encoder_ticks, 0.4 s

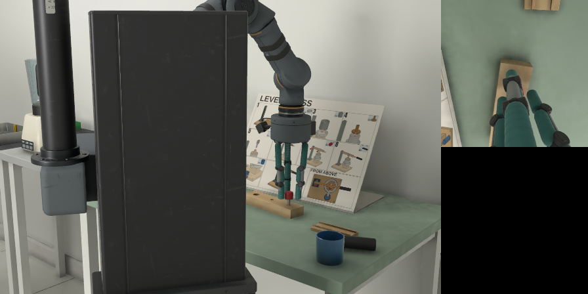R joints -12 85 54 88 -12 44 17, 337 -372 60, 0 0 -100, -98 20 0, 34. Torso joints 800. Base. Camera -956 133 484, 95 -24 -22, -24 -97 0
1912,3015,2662,3052,1915,2548,2243,34,800,0,0,2048

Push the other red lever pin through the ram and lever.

1911,3015,2661,3053,1915,2549,2243,11,800,0,0,2048
